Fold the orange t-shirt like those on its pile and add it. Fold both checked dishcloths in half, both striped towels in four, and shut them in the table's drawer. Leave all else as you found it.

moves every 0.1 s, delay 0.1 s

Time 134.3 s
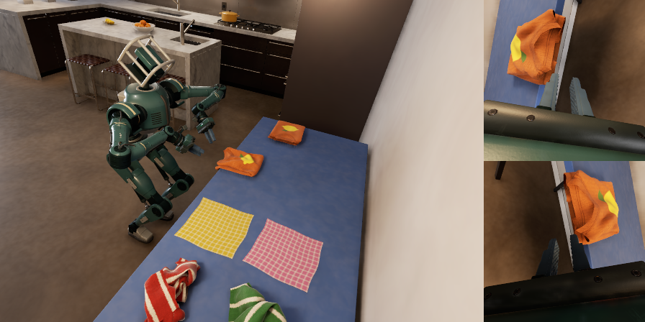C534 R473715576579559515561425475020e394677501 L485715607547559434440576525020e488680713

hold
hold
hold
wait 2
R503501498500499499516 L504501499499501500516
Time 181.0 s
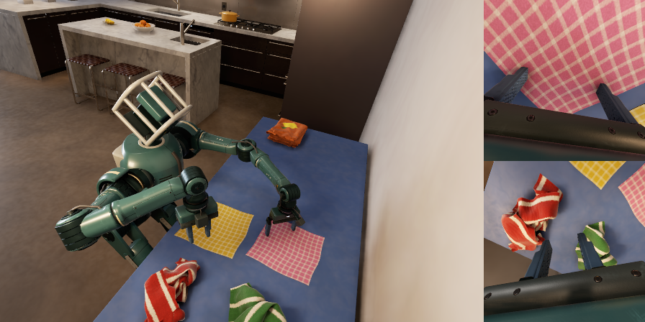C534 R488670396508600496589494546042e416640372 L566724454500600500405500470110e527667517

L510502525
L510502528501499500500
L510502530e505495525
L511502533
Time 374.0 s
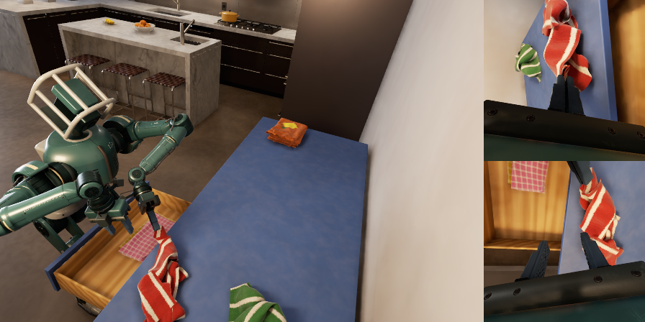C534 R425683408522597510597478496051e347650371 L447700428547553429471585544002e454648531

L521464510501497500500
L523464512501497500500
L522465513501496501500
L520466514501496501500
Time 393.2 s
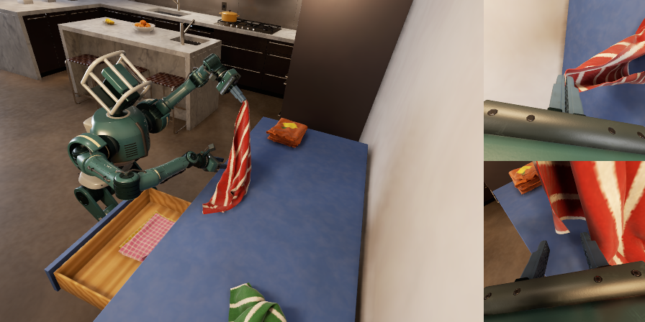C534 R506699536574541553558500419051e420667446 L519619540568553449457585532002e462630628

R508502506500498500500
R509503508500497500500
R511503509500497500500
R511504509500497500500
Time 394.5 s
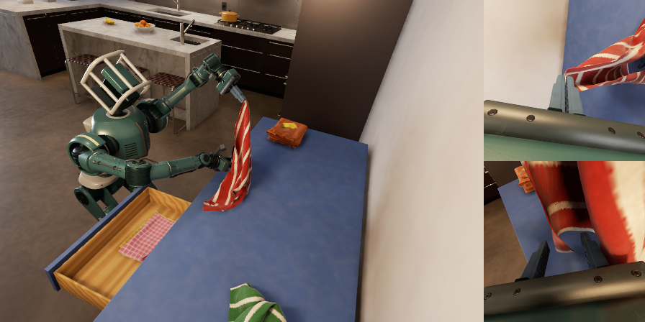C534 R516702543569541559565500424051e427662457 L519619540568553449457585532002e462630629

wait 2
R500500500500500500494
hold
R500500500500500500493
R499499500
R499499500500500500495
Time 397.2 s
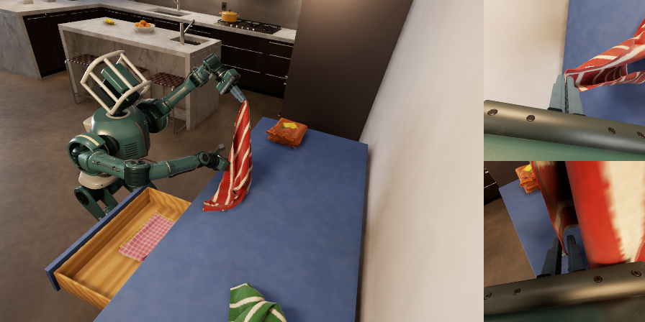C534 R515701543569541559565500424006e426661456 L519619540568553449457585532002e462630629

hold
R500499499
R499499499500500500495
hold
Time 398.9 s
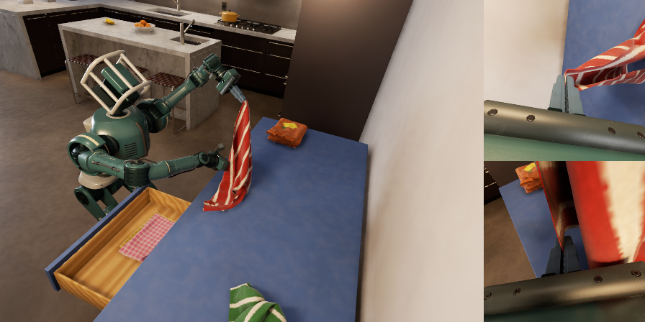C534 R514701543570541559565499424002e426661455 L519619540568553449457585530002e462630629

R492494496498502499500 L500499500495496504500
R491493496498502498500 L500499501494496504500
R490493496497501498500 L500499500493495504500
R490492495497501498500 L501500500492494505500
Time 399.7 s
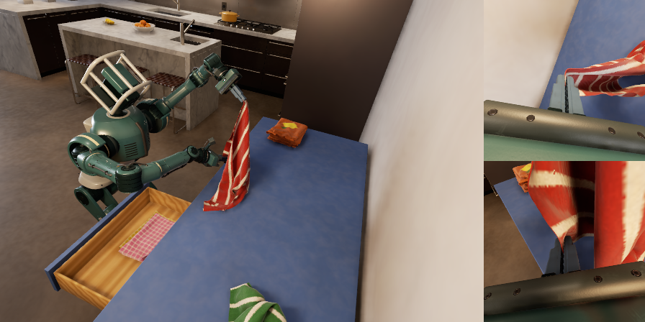C534 R505694539574541553561490422002e420662448 L519618540567553449441581506002e462630628

R487487491495503497500 L500499500489492508500
R486487490495503497500 L500499500488491508500
R487486489496502497500 L500499500487491508500
R488485487495502497500 L500499500487491509500
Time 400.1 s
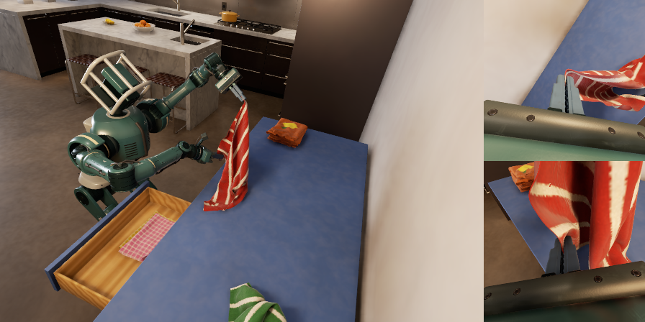C534 R499689535578541547557482420002e416657445 L519618540567553448432571485002e462630628

R489486487494502498500 L500499500487491509500
R490485486493502498500 L500499500487490510500
R491485485492502498500e485478496 L500500500487490510500
R492486484492501499500e484477498 L499500500487491510500
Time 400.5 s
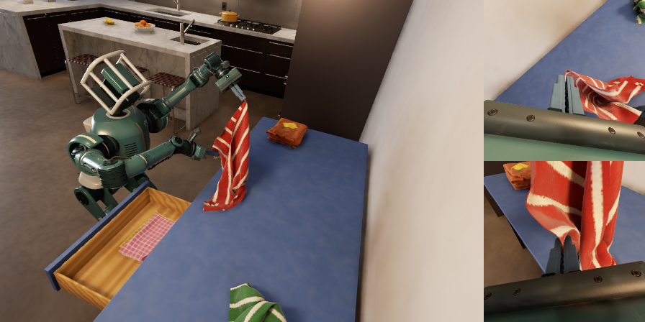C534 R494682529581542541554473420002e410651442 L519618540566553447426555462002e462630628

R492485484492501499500 L499499501487492511500
R492485484492501499500 L499499500488492511500e498497500
R492485484491501499500 L498499499488491511500
R492485484491501499500 L498498500487491511500
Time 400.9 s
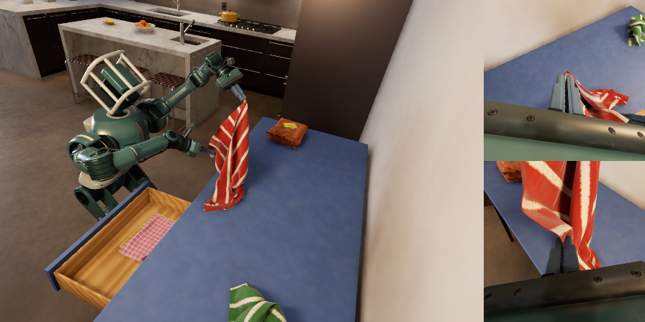C534 R490675522582545534552462423002e403642440 L519617540564555446424533444002e462630628

R493485484492501499500 L498499500487491511500
R494484484492502498500 L499499500487491511500
R493484484491502498500 L498499500487492511500
R494484483491501499500e483488499 L498499500487492511500
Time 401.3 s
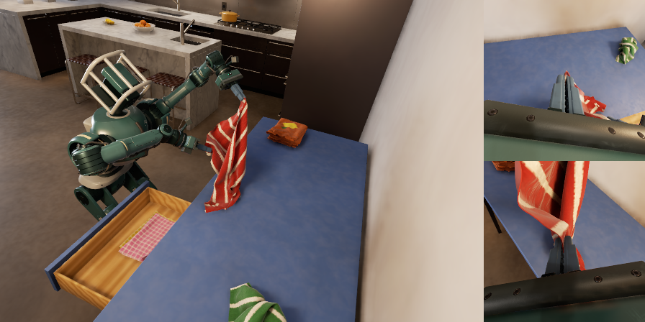C534 R486669515584548526550452428002e396637439 L518617540561555444429508430002e462629628

R494484483492501499500e483489499 L498499500487491511500
R495484484492501499500 L498499499488491510500
R495484484492501499500 L497499500488491510500
R495484484491501499500 L498500500488492511500
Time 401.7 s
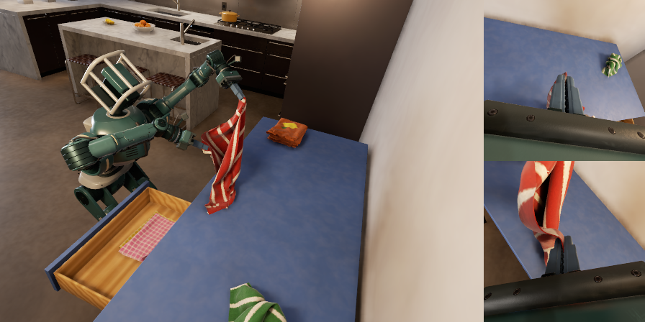C534 R483661508585550518548442434002e389632439 L517616540559555441440482422002e462630629

R495483484491501498500 L498500500487492512500
R496483484492501499500 L498500500488491512500
R496483484492501500500 L498500500489491512500
R496483485492501501500 L498500500489491512500
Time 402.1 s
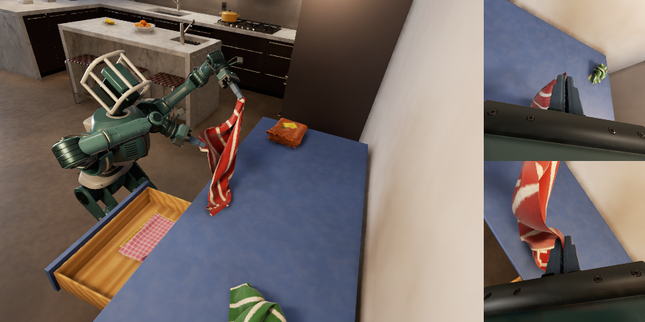C534 R481654501586551510546434441002e383630438 L516616540557555439456458421002e462630630

R496483485493501501500 L498501500489491513500
R497483484493501502500e491494502 L498501501489491513500e497497501
R498483483493501503500 L498500500489491512500
R499483484492500502500 L497499501489491512500
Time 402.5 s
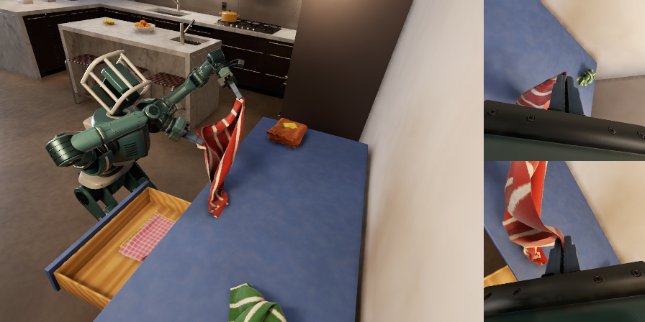C534 R479647494585553503547429448002e379628439 L515617540554556438477439425002e462630630

R500483484492500502500 L498501500489491513500
R500482483493501502500 L498501500489491513500
R500482483493501502500 L498501500489491512500
R501482483493501502500 L497500500490491512500
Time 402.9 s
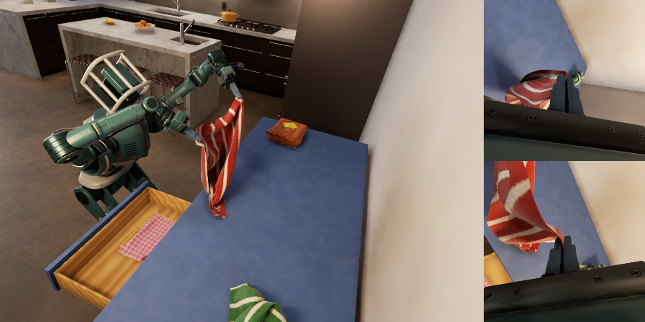C534 R479639486582557497550425456002e378626440 L514617540551557436501425434002e461630631

R502483483493501502500 L497500500490492512500
R502484484493500502500 L498501500490492511500
R502484486493500502500 L498501501491492511500
R502485486494501502500 L498501501492493510500
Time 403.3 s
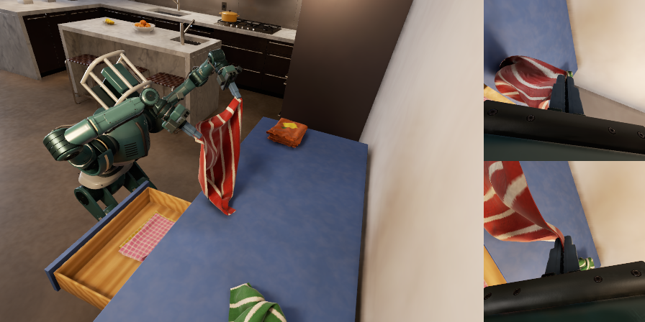C534 R479631479580559490552423464002e378625441 L513617540549556434523418448002e461631632

R502486487495501502500 L498500500492494509500
R502487488495500501500 L498501500492494508500
R502488489495500501500e500494506 L498501500493494508500
R502489490496501501500 L499500501494495507500
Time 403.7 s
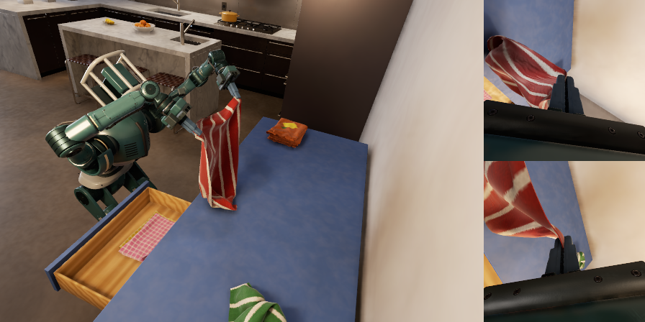C534 R480625473578561484555422470002e379623443 L512617540548556432540417461002e461631633

R502490491496500501500 L499500500494496506500
R502491491496500501500 L499500500495496506500
R502492492497500501500 L499500500496496506500
R502493494497500501500 L498500500496496505500
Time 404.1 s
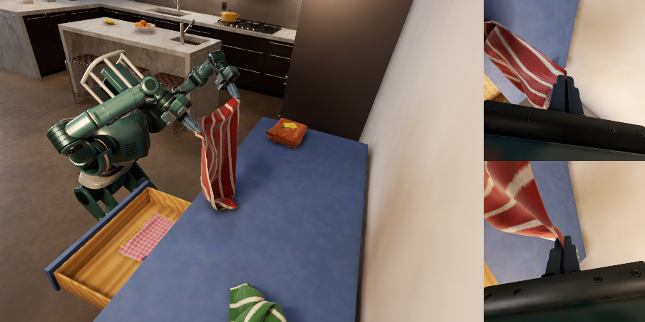C534 R480620469577561480556421474002e380621445 L512617541547555431551419471002e461632634

R501495495 L499501500497497503500
R501497497499501500500 L500500501498499502500
hold
L500500500
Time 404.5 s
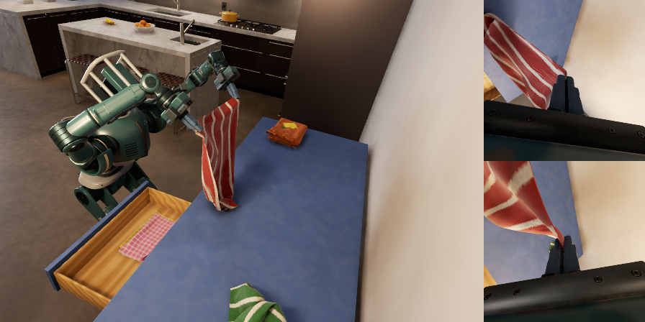C534 R481618467576561478557421476002e381620446 L511618541546554430557421476002e461632635

hold
hold
hold
hold
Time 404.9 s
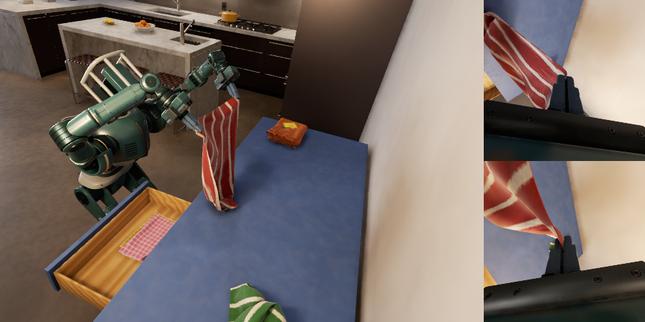C534 R481618467576561478557421476002e381620447 L511618541546554430557421476002e461632635

hold
R500497500 L500497500e497495501
R500492500e499492501 L500492500e498490501
R499486500e499486500 L499486500e499486500
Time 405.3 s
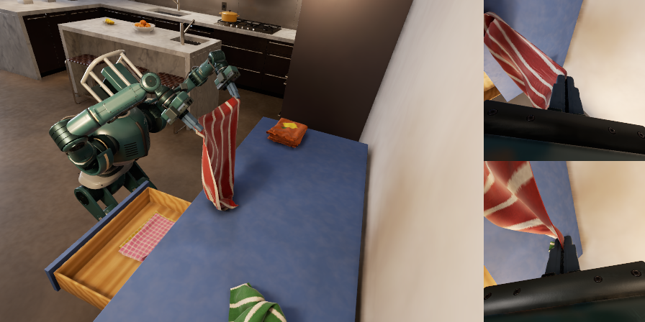C534 R481617467576561478557421476002e381620447 L511617541546554430557421476002e460631635

R499481500e500482500 L500481500e500482500
R500477500e501479501 L500477500e500479499
R500475500e501477502 L500474500e500477498
R498497503 L498498502
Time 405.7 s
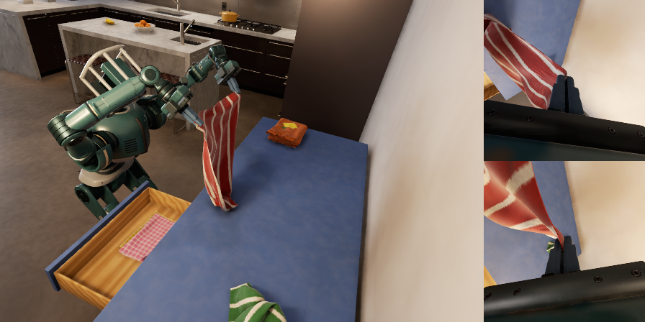C534 R481612466576561478557421476002e381615447 L512612540546555430557421476002e460625635

hold
hold
hold
hold
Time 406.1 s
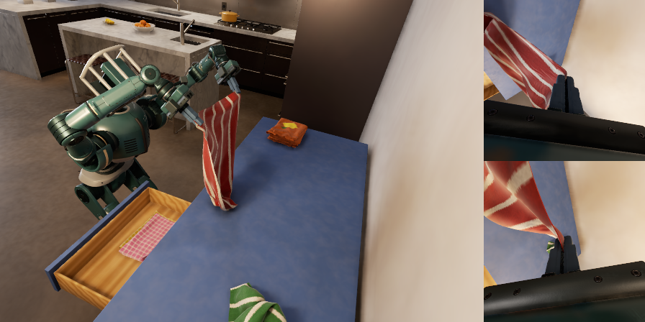C534 R481611467576561478557421476002e381614447 L512611540546555430557421476002e460625634

R498503501500500499500e499504499 L499503501500500500500e500504501
R498507501e499508499 L499507501e500508501
R499510500e500510500 L499510501e500511501
hold
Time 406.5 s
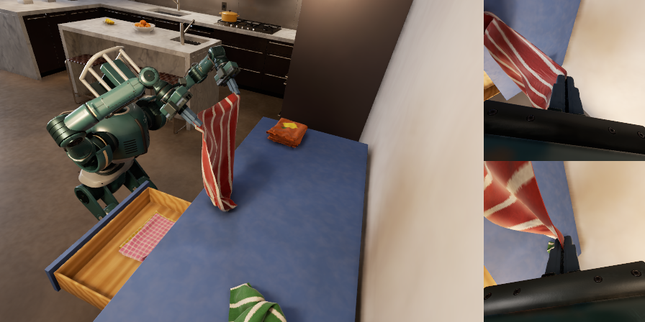C534 R480613467576561478556421476002e380616447 L511613541546554430557421476002e460627634

hold
hold
hold
hold
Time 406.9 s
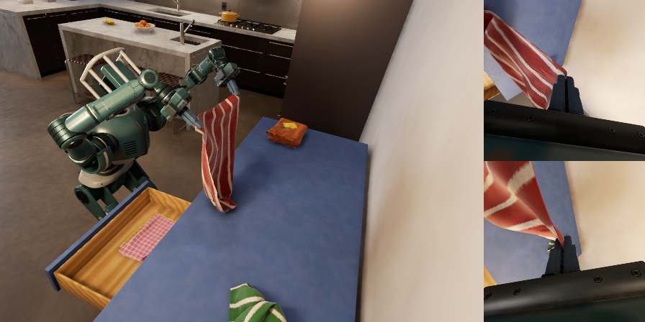C534 R481614467576561478556421476002e380617447 L511614541546555430557421476002e460628635

hold
hold
hold
hold
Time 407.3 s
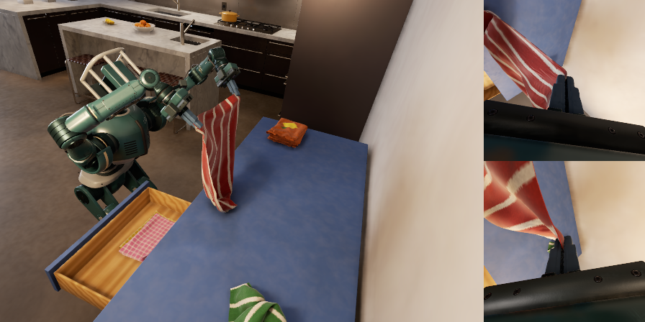C534 R481614467576561478556421476002e380617447 L511614541546555430557421476002e460628635

hold
hold
hold
hold
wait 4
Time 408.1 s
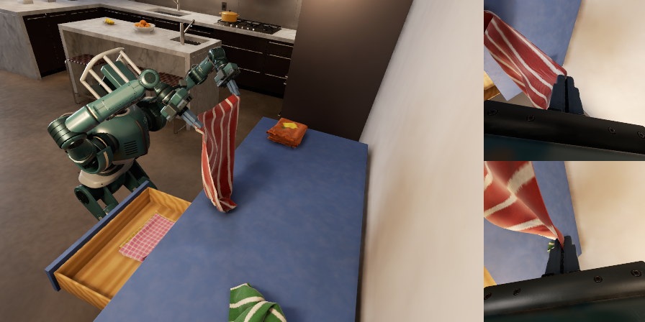C534 R481614467576561478556421476002e380617447 L511614541546555430557421476002e460628635

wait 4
R500494500499500499500 L500494500499500499500
R500488500499500498500 L500488500499500498500
R500482500499500497500 L500482500499500496500
R500478499498500496500 L500478500498499495500
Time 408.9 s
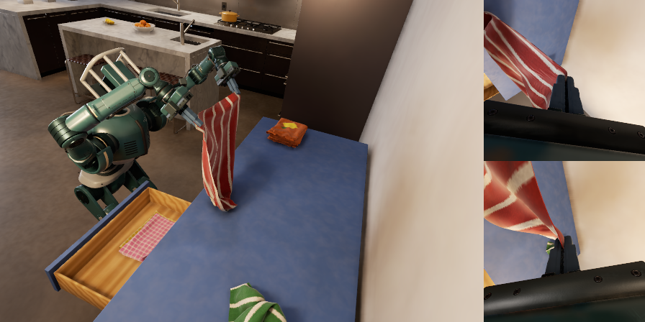C534 R481612467577560478555420476002e380617448 L511612541547553429556420477002e460628634

R500474500498500495500 L501474500498499495500
R501472501498499494500 L500472500498500495500
R501472500497499494500 L500471500497500494500
R500471499497500494500 L500471500497499493500
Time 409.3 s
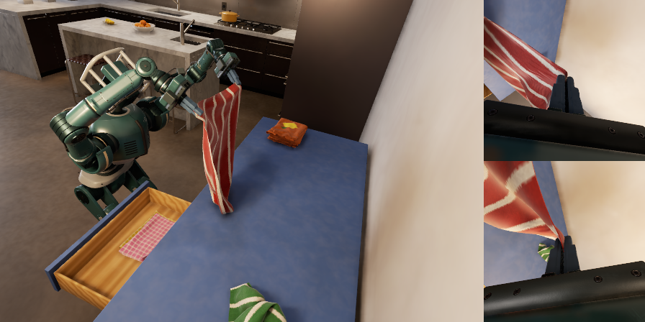C534 R481601467581553476550416479002e381615451 L511601541551548428550416479002e459624631

R499470500497500493500 L499471500497500493500
R498470500497500492500 L499471500497500493500
R498471501497500492500 L498471500497500493500
R498472501497500492500 L497471501497500492500
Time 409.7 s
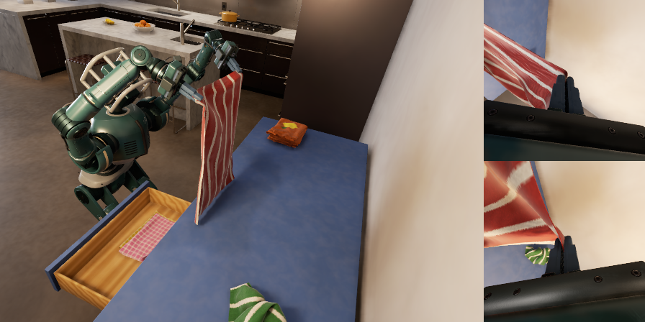C534 R480588467586544474541410483002e381612454 L511588541555539426541410483002e457621628

R497473501498500493500e496493509 L497473502498500493500
R496476501498500494500 L497476502498499494500
R497482501498500495500 L497481501498499495500
R498487500499500496500 L498487500498500496500
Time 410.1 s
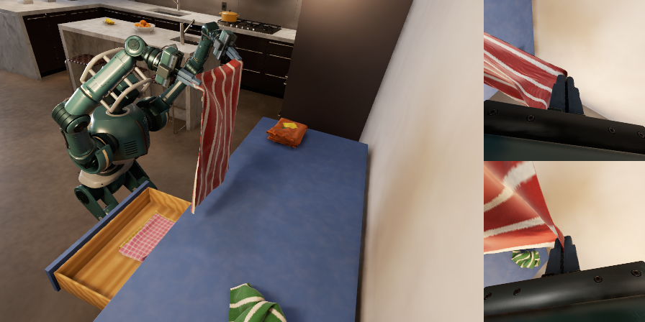C534 R479576468590534473532406487002e380609458 L510576542559531425532406487002e455618625

R499493500 L499493500
hold
hold
R500500500 L500500500
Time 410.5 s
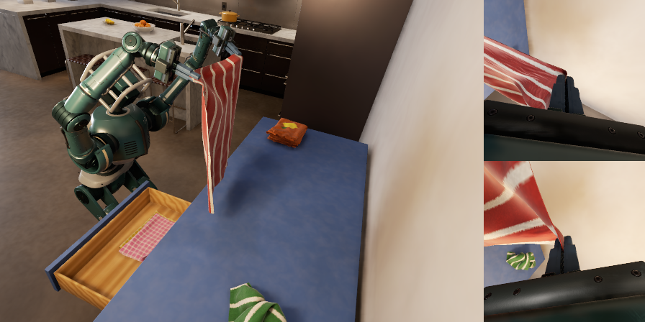C534 R479573468591531472528405488002e380609458 L509573542560527425529405489002e454617624

hold
hold
hold
hold
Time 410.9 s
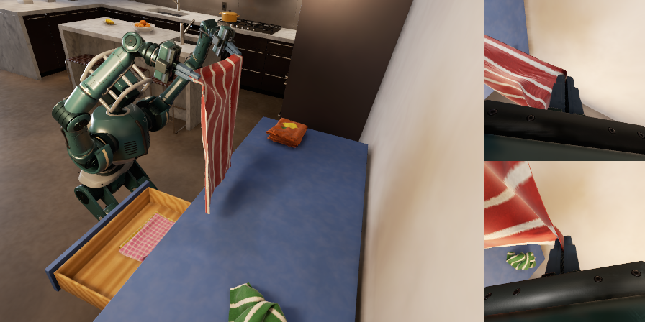C534 R479573468591531472529405488002e380609459 L509573542560527425529405489002e454617624

hold
hold
hold
hold
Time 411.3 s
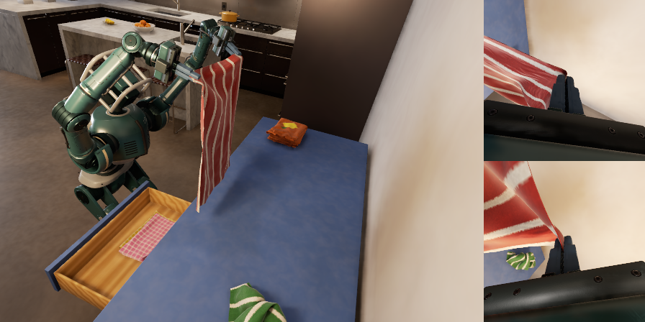C534 R479573468591531472529405488002e380609459 L509573542560527425529405489002e454617624

hold
hold
hold
hold
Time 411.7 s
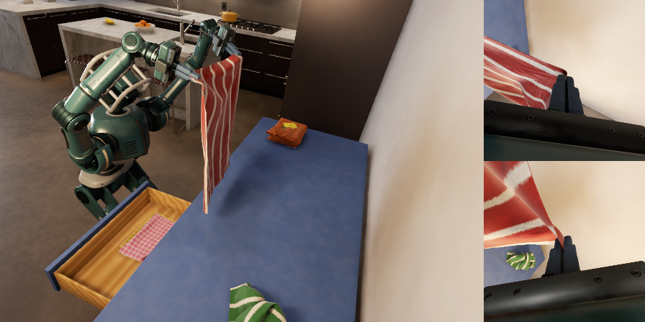C534 R479573468591531472529405488002e380609459 L509573542560527425529405489002e454617624

hold
hold
hold
hold
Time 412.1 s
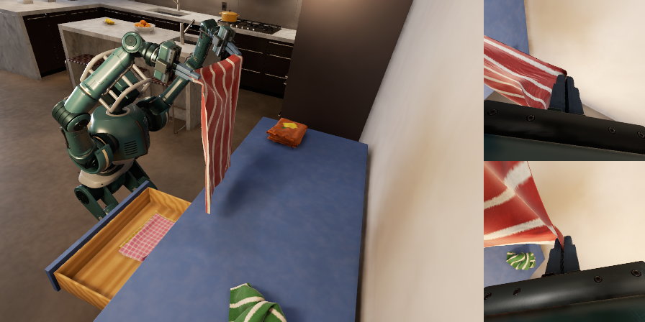C534 R479573468591531472529405488002e380609459 L509573542560527425529405489002e454617624

hold
hold
hold
hold
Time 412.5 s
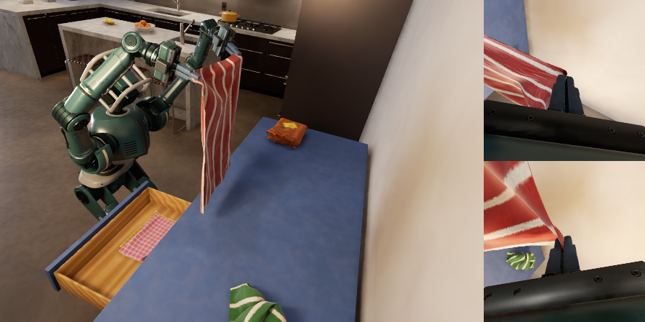C534 R479573468591531472529405488002e380609459 L509573542560527425529405489002e454617624

hold
hold
hold
hold
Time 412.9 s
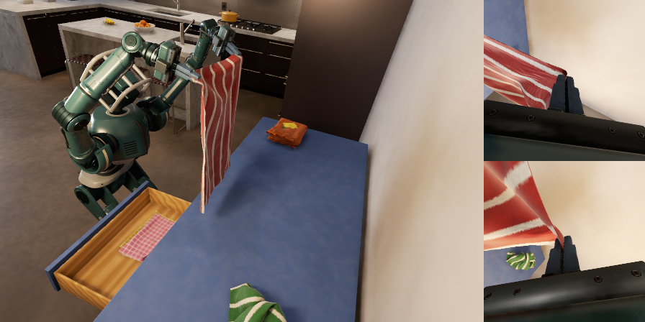C534 R479573468591531472529405488002e380609459 L509573542560527425529405489002e454617624

hold
hold
hold
hold
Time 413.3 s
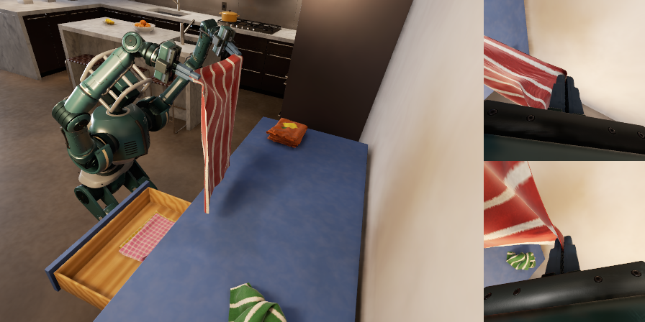C534 R479573468591531472529405488002e380609459 L509573542560527425529405489002e454617624

hold
R496500501 L496500502
R491500503500500501500 L492500504501500501500
R487500505500500502500 L487500505
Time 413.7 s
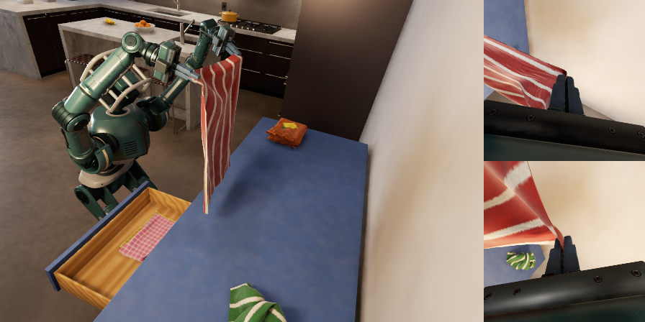C534 R478573468591531472529405488002e379609458 L509573542560527425529405489002e454617625

R484501505501500502500 L485501506500500502500
R482501506501500503500 L483502508501500503500
R480502507501500503500e497501496 L480502508501500503500e491497510
R479503507501500503500e500503494 L479503508501500504500e490497510
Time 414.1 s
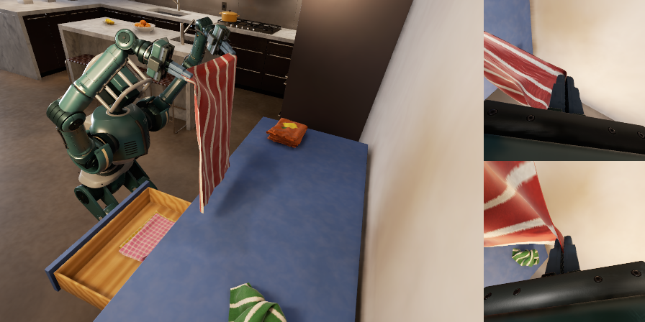C534 R471573470590534473532406487002e376608458 L502573545559530425532406487002e452617628

R480503506501500503500e500503495 L480503508501500504500
R481504506501500504500e497501497 L482504507502500504500
R482506507502500505500 L482506507502500504500
R481509507502500505500 L481510507502500505500
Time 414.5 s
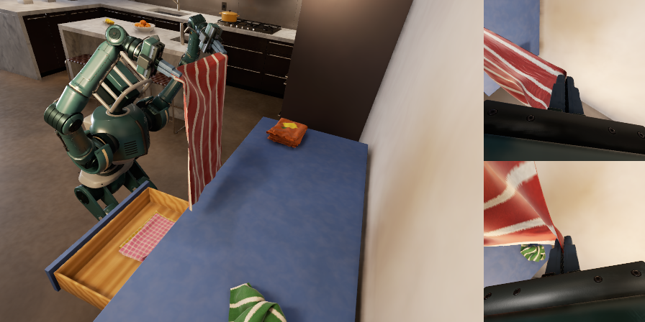C534 R463575474588539473537408485002e375610456 L493575549557535426537408485002e448616632

R481513507502500506500 L481514507502501506500
R482517506502500506500 L483517506502501506500e504508509
R485521506502500506500 L485520505502500506500e506509509
R491522504503500507500 L491522504503500506500
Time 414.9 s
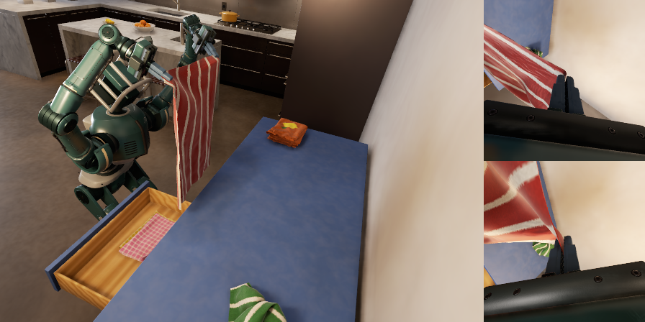C534 R454580477584547475544412482002e372610454 L485581552554542427544412482002e448618636

R495521502503500507500 L495521502503500507500
R499521501502500507500 L498521500502500507500
R500521500502500507500 L500521499502500507500
R501519500502500506500 L501519500502500506500
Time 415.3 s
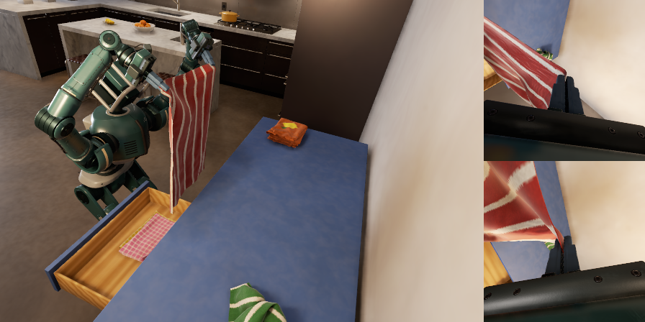C534 R452590478579556477552417479002e371612451 L483590553549550429552417479002e450621640

R502517499502500505500 L502517500502500505500
R503514499502500504500 L503514499502500504500
R503510499502500503500 L503510499502500503500
R501506499 L501505499501500502500
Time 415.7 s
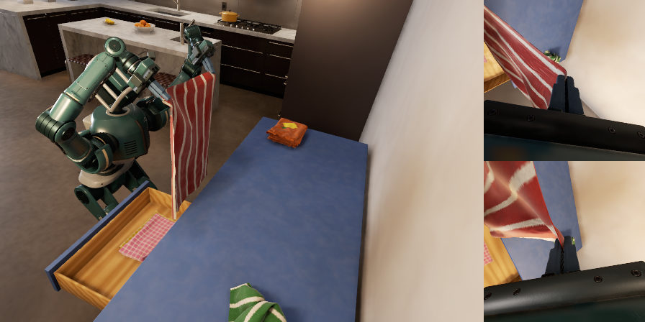C534 R453598478575563478558422476002e372614449 L483598553546556430558422476002e451623641

R500502500500500501500 L500502500
hold
hold
hold
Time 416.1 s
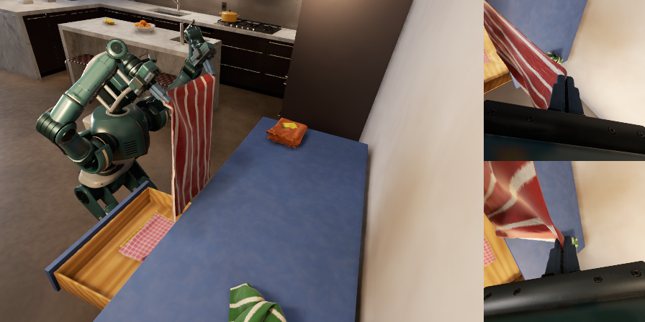C534 R453599478574564479560424475002e372614448 L484599553545557431560424475002e452624641

hold
hold
hold
hold
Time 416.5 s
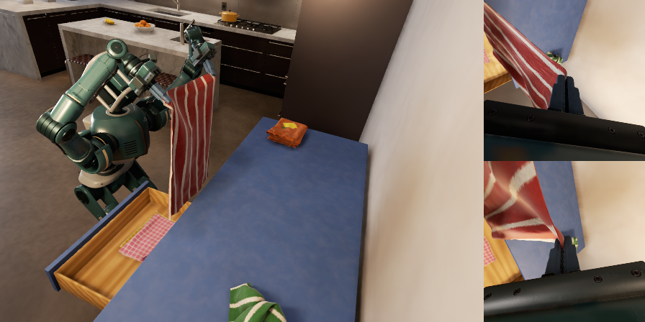C534 R453599478574564479559423475002e373614448 L484599553545557431560424475002e452624641

L501499500
R504500498 L504500498
R509500496 L508501497
R513501495500500501500 L512501496500500501500
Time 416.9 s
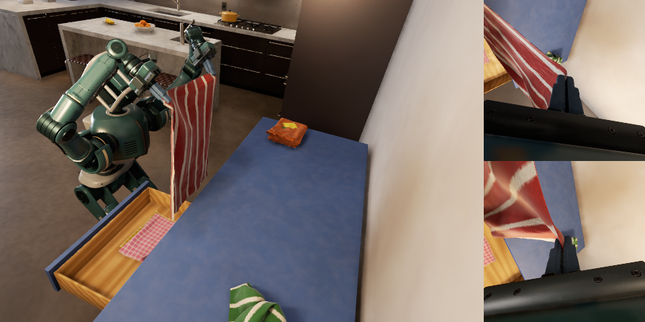C534 R453599477574564479559423475002e373614448 L484599552545557431560423475002e452623640

R514501495 L514501495
R516502494501500501500 L516502494500500501500
R518503493 L518503493
R521504493500500501500 L521504492501500501500
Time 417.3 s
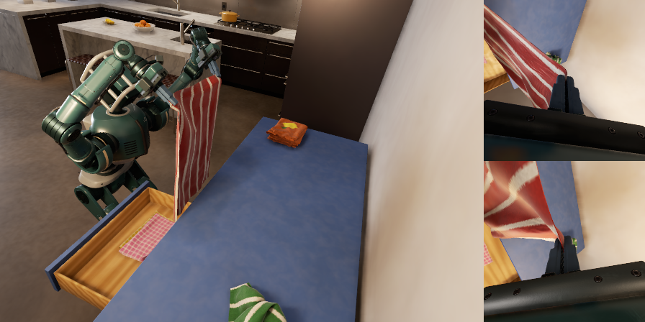C534 R460599475573565479561424475002e377614449 L490599550544558431560424475002e454623637

R522504492500500501500e510500505 L522504492501500501500
R523505491 L524506492
R524508491 L524508491
R525511490500500501500 L525511491
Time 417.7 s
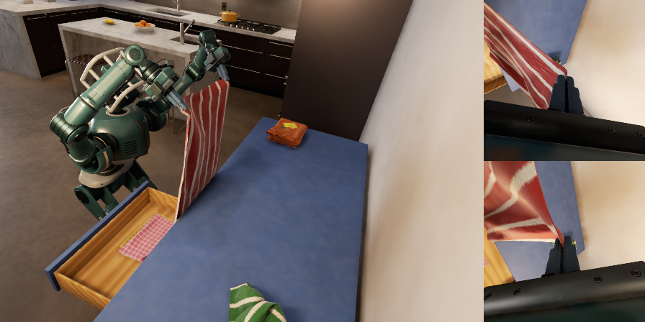C534 R469601471572566480561425475002e382615451 L500601546543559431561425474002e457624632

R524514491 L525513491
R523515492 L524515492
R523516491 L523516492e507504494
R522516492 L521517492500500501500
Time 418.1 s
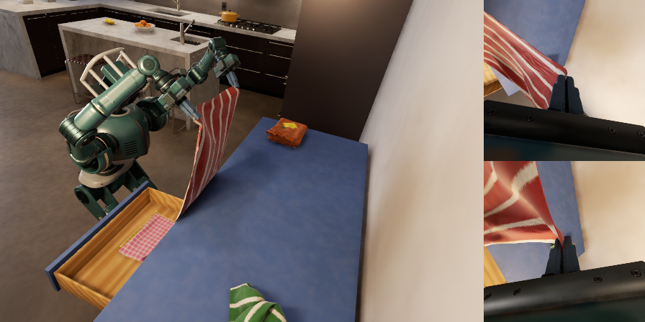C534 R480607467572567480562426475002e388617450 L511607542543559431561425475002e461626628

R521517492 L520517492
R520518492 L520518492
R520519493 L520519493
R520520493 L520520493
